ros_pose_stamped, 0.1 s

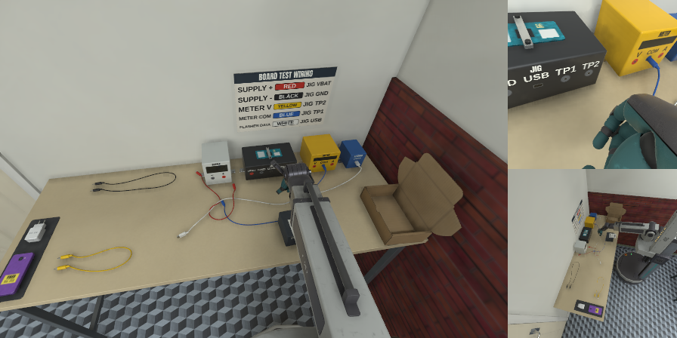R 664 51 70, 4 41 -91, 72 -64 -25, 6, tips 18 30 104, 18 66 106, 6 36 87, -8 31 78, -18 32 70. Base. Head 0 46. Camera 34 171 849, 69 0 -72, 0 -100 0
pose: {position: {x: 0.6641, y: 0.0512, z: 0.0695}, orientation: {x: -0.901, y: -0.381, z: -0.100, w: 0.183}}
gripper: {position: 0.0063}
thumb: {thumb_x: 0.0176, thumb_y: 0.0296, thumb_z: 0.1042}
index: {index_x: 0.0177, index_y: 0.0660, index_z: 0.1055}
middle: {middle_x: 0.0065, middle_y: 0.0359, middle_z: 0.0866}
ring: {ring_x: -0.0083, ring_y: 0.0313, ring_z: 0.0782}
little: {little_x: -0.0183, little_y: 0.0323, little_z: 0.0701}
base: {forward: 0.0000, left: 0.0000, turn_left: 0.000}
head: {pan: 0.000, tilt: 0.804}

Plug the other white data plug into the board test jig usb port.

pose: {position: {x: 0.6402, y: 0.1070, z: 0.0677}, orientation: {x: -0.862, y: -0.461, z: -0.080, w: 0.197}}
thumb: {thumb_x: 0.0176, thumb_y: 0.0298, thumb_z: 0.1044}
index: {index_x: 0.0173, index_y: 0.0658, index_z: 0.1054}
middle: {middle_x: 0.0064, middle_y: 0.0354, middle_z: 0.0862}
ring: {ring_x: -0.0083, ring_y: 0.0311, ring_z: 0.0775}
little: {little_x: -0.0177, little_y: 0.0324, little_z: 0.0699}
head: {pan: -0.002, tilt: 0.804}
